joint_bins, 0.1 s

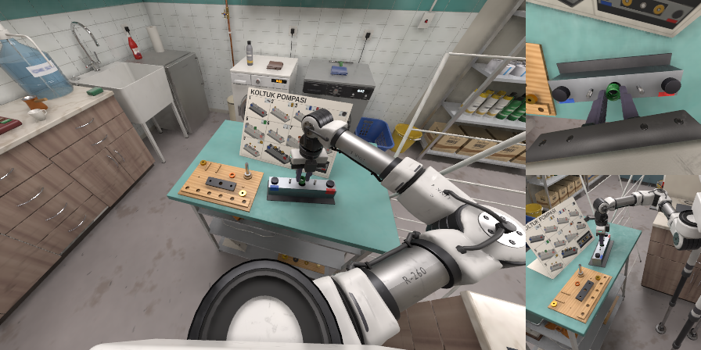R joints 75 94 -86 114 -84 92 34, 666 -135 970, 0 0 -100, 9 -100 0, 23. Torso joints 667. Camera 248 2 1456, 66 1 -75, 2 -100 0

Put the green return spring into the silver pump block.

128 128 127 128 127 128 128 1 128
